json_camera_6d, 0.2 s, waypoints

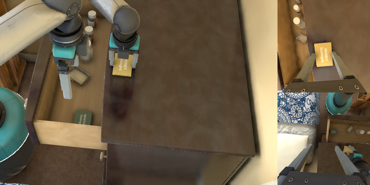R -153 -35 804, -9 55 83, 7 -83 56, 80. L -49 -92 1114, -7 40 91, 99 11 3, 57. Camera 1112, 9 -55 -83
{"right": {"position": [-0.153, -0.035, 0.804], "rotation": [-0.994, -0.106, -0.033, 0.070, -0.828, 0.556], "gripper": 0.080}, "left": {"position": [-0.049, -0.092, 1.114], "rotation": [0.086, -0.910, 0.406, 0.994, 0.109, 0.033], "gripper": 0.057}}

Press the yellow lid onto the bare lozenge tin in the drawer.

{"right": {"position": [-0.153, -0.035, 0.804], "rotation": [-0.994, -0.106, -0.033, 0.070, -0.828, 0.556], "gripper": 0.080}, "left": {"position": [-0.063, -0.107, 1.104], "rotation": [0.076, -0.910, 0.408, 0.995, 0.098, 0.033], "gripper": 0.047}}
